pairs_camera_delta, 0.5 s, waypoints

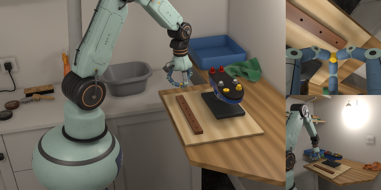R 167 -36 1568, 8 88 46, -24 -43 87, 13, tips 0 -14 132, 13 7 131, -12 7 132. Base. Camera 1690, -7 -88 -46

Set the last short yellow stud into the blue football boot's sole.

position x=+50 y=-45 z=-92 rotation rx=-2.4 ry=-23.4 rz=-12.2 grip=-13 thumb thumb_x=+0 thumb_y=+1 thumb_z=-1 index index_x=-3 index_y=-2 index_z=-2 middle middle_x=+3 middle_y=-1 middle_z=-2 | base forward=+0 left=+0 turn_left=+0.0
